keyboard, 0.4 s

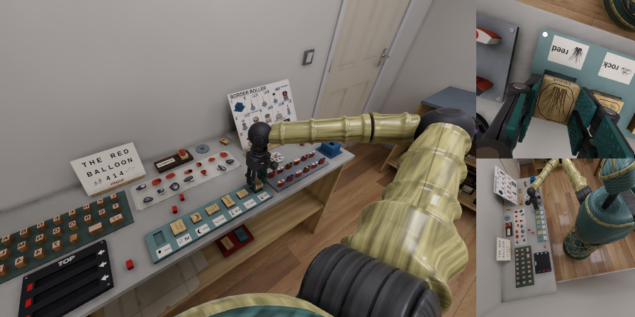R 76 625 598, 0 100 0, -83 0 -55, 41. Base. Head -40 40. Camera 682, 0 65 76, 100 0 0

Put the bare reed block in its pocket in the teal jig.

> f4 s1 x9
